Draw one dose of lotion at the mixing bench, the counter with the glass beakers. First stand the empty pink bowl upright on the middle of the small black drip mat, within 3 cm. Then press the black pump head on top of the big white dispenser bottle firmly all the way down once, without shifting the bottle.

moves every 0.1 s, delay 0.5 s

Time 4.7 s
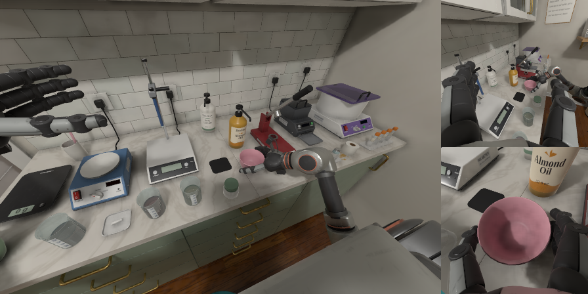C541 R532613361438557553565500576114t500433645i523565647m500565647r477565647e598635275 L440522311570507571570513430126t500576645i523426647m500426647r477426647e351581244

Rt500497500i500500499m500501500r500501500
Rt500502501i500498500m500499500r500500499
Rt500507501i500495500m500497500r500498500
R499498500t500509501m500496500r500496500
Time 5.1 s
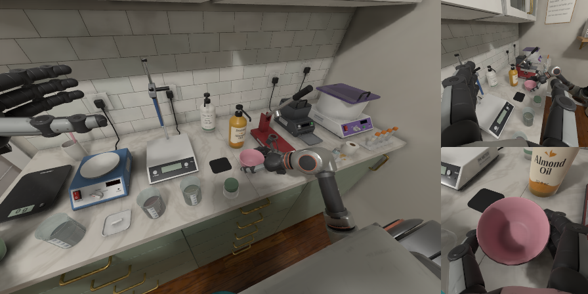C541 R532613361438557553565500576094t500442645i523554647m500553647r477552647e598635275 L440522311570507571570513430126t500576645i523426647m500426647r477426647e351581244

R499492500i500495501
R500486500t500510500i500491500m500492500r500495500
R501483500m500491500
R500484500i500490500r500496500
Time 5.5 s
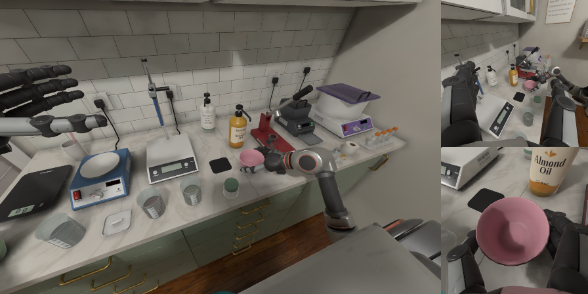C541 R532613361438557553565500576095t500440646i523554646m500552647r477550646e598635275 L440522311570507571570513430126t500576645i523426647m500426647r477426647e351581244

R500490500
hold
hold
R498500500
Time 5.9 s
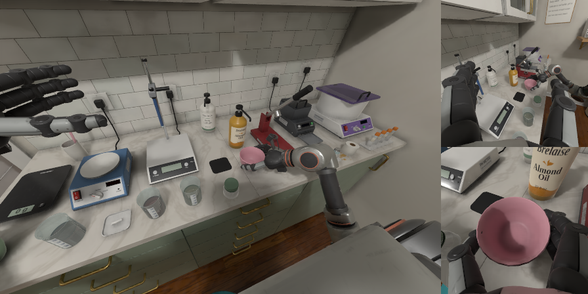C541 R532608361438557553565500576092t500442645i523553646m500552647r477547647e599633280 L440522311570507571570513430126t500576645i523426647m500426647r477426647e351581244

R491502502e491503504
R482503505e486504509
R468503508e480504516
R457504510e473505521
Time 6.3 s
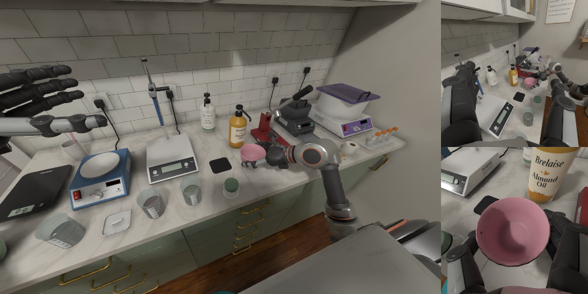C541 R532605361438557553565500576092t500442645i523553646m500552646r477546647e600632282 L440522311570507571570513430126t500576645i523426647m500426647r477426647e351581244

R452505510e468505521
R452506509e465505518
R456506508e468504513
R463506506e474503509
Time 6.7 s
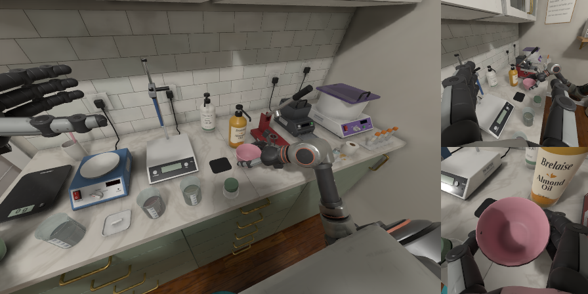C541 R526606363438557553565500576092t500442645i523553646m500552646r477546647e596633284 L440522311570507572570513430126t500576645i523426647m500426647r477426647e351581244

R478508504e484503501
R491510502
R497507501
hold
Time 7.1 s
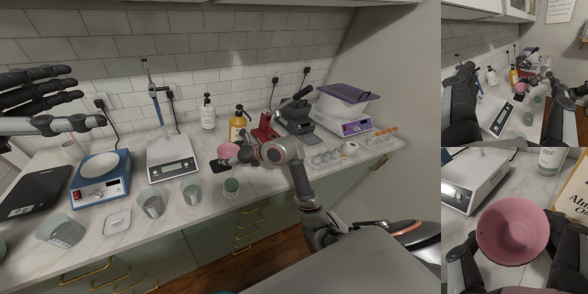C541 R504609368438558553565500576092t500442645i523553646m500552646r477546647e580635294 L440522311570507572570513430126t500576645i523426647m500426647r477426647e351581244

hold
hold
Rt500505501i500496500m500496500r500499500 Lt500494500i500506500m500506500r500506500
Rt500499500i500499500m500499500r500499500 Lt500489500i500511500m500511500r500511500
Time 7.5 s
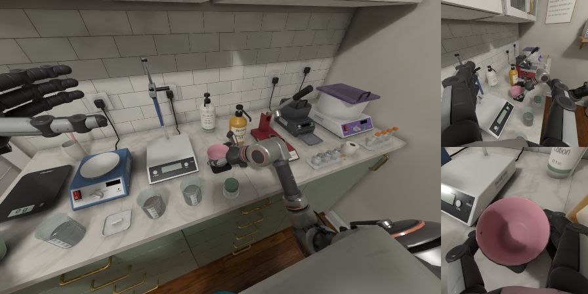C541 R497612369438557553565500576092t500442645i523553646m500551646r477546647e575636294 L440522311570507571570513430126t500576645i523426647m500426647r477426647e351581244

Ri500501500m500501500r500501500 Lt500488500i500512500m500512500r500512500
Rt500499500i500502500m500502500r500502500 Lt500490500i500511500m500511500r500511500
Rt500498500i500502500m500502500r500503500 Lt500493500i500511500m500511500r500511500
Rt500497500i500503500m500503500r500503500 Lt500494500i500511500m500511500r500511500
Rt500492500i500507500m500508500r500513500 Lt500494500i500509500m500509500r500509500
Rt500491500i500509500m500511500r500516500 Lt500493499i500504500m500504500r500504500
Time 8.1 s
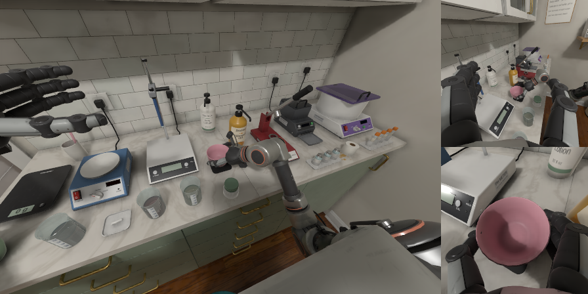C541 R497612369438557553565500576094t500441645i523554646m500552646r477546647e575636294 L440522311570507571570513430116t500568645i523435647m500435647r477435647e351581244

Rt500496500 Lt500492499i500503500m500503500r500503500
Ri500504500 Lt500500499
Lt500489501i500509500m500509500r500509500
Lt500498500i500501500m500501500r500501500
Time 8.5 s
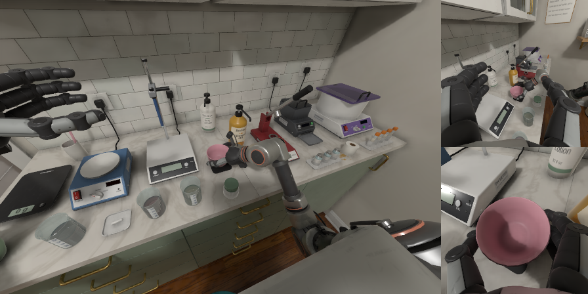C541 R497612369438557553565500576098t500439645i523556646m500554646r477549647e575636294 L440522311570507571570513430096t500560646i523446647m500446647r477446647e351581244

Lt500492500i500503500m500503500r500503500
Lt500500499i500496500m500496500r500496500
R503497497
R508493493
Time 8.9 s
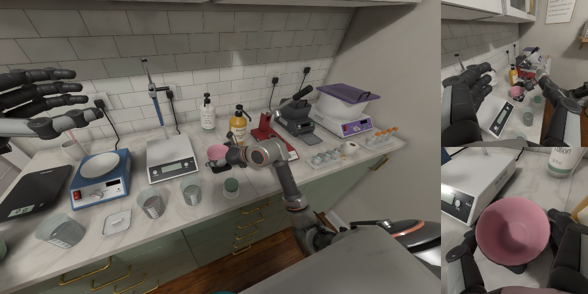C541 R497612369438557553565500576114t500433645i523565646m500565647r477564647e575636294 L440522311570507571570513430084t500554645i523452647m500452647r477452647e351581244

R514486488
R521477483
R522468482e510492512 L503503502500500501500
R516459485e501487526 L508509506500500503500
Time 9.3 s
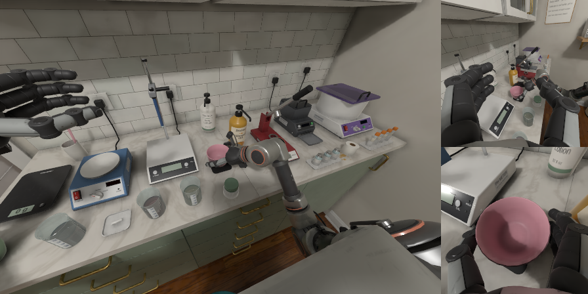C541 R497612369438557553565500576115t500433644i523565646m500565647r477564647e576636294 L440522311570507571570513430077t500548645i523454647m500454647r477454647e351581244

R510453490t500507500i500493500m500494500r500495500e504476542 L514517511500499507500
R506450494t500513500i500488500m500488500r500489500e517461552 L521526517500498510500
R503449500t500512500i500487500m500488500r500488500e524449556 L527531520499498513500
R499451508t500509500i500487500m500488500r500489500e522443552 L530534521499498516500
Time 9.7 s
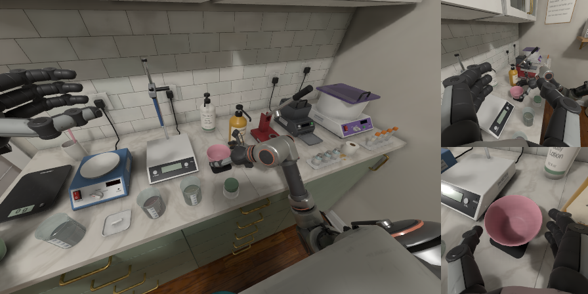C541 R503606364438557553565500576115t500433644i523565646m500565647r477564647e580635295 L440522311570507571570513430080t500549645i523452647m500452647r477452647e351581244

R494457520i500487500m500488500r500488500e510449543 L530535521500498518500
R488465531t500505500i500487500m500488500r500488500 L529535521500498518500
R483474539t500506500i500489500m500488500r500488500 L528535521499497518500
R480482544t500509500i500495500m500495500r500495500 L527535521499497518500
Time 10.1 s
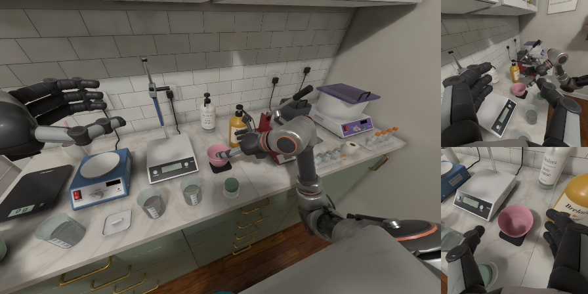C541 R509586359438557554565500576103t500438645i523559646m500559647r477559647e584625311 L446530315568513572570520431080t500549645i523452647m500452647r477452647e354581249

R480489546501502501500t500510500i500496500m500495500r500495500e477489515 L528534520499497519500
R480492546502505502500t500511500e476493511 L528534519499497519500
R481494546503508502500t500499500i500499500m500499500r500499500e478493509 L528534519499498518500
R483495547504511502500t500503500i500497500m500496500r500496500e479493508 L527535520499498518500
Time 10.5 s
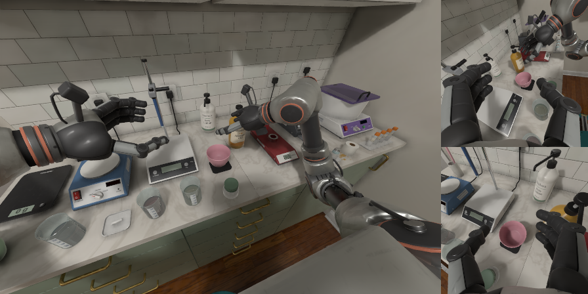C541 R506568367438558553565500576081t500446645i523543646m500544646r477545647e587603330 L459545325560530574564537433080t500549645i523452647m500452647r477452647e360578264

R486496548504512503500i500499500m500499500r500499500e480494507 L527537520500497519500
R489496549504513503500t500505500e481493507 L528538520500497518500
R493497549504513503500t500505500e482492506 L529539520499498517500
R496497550504513503500t500503500i500499500m500499500r500498500e483492505 L528540520499498517500
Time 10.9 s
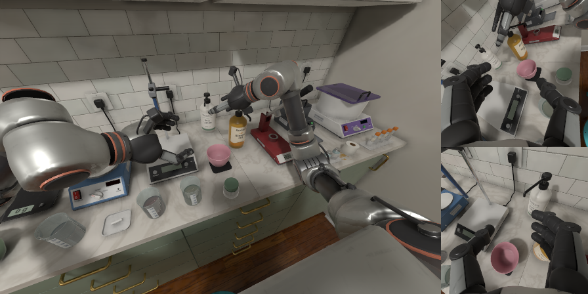C541 R496561389440557556568500573062t500457645i523537646m500537647r477537647e575595339 L473563335545547576553555435080t500549645i523452647m500452647r477452647e375573282

R499497549504512502500i500501500m500501500r500500499e486489506 L527539520500498514500
R502498546504511502500t500502500r500500499e496484507 L525537520500499509500
R504499539503509502500r500501500e502482507 L520532518500499505500
R504499528502506501500t500501500e505484505 L514523513
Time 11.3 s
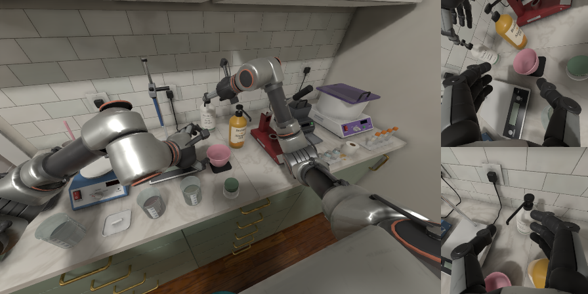C541 R491559408448553567579500562060t500458645i523535646m500535647r477536647e568592342 L483577343530556577541566437080t500549645i523452647m500452647r477452647e387571292

R503500516502503501500e506490503 L508513508500500501500
R501500507 L503506503
hold
hold
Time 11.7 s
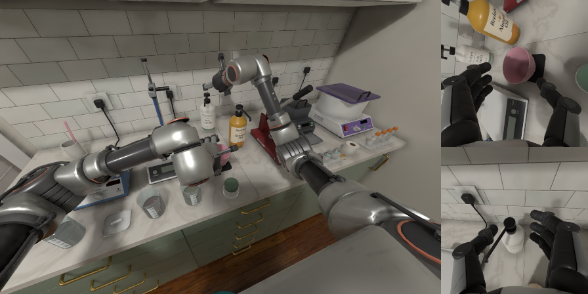C541 R491557432460547578589500545057t500462645i523536646m500536647r477535646e563583346 L496596353515561578527573437080t500549645i523452647m500452647r477452647e406574300

hold
L501506502
L502514504
L501519505
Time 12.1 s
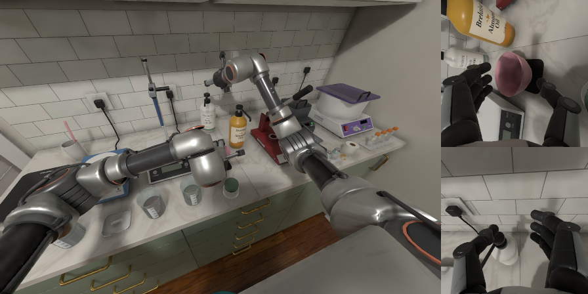C541 R492557438462545581591500542057t500462645i523536646m500536647r477536647e565581347 L499601356514561578526573437080t500549645i523452647m500452647r477452647e408576301

L500520507
L498514511
L495508514
L492503517
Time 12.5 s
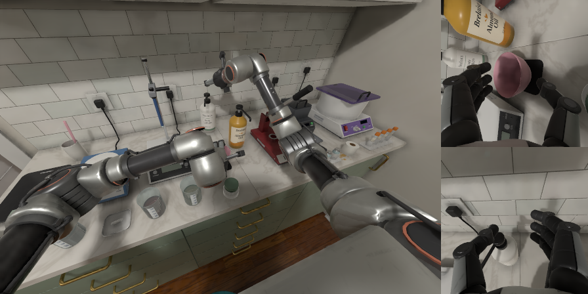C541 R492557438462545581591500542057t500462645i523536646m500536647r477536647e565581347 L499604357514561578526573437080t500549645i523452647m500452647r477452647e408577300

L491503520e496502498
L491502521t500503501
R500501501 L491502520
L492502520t500504501
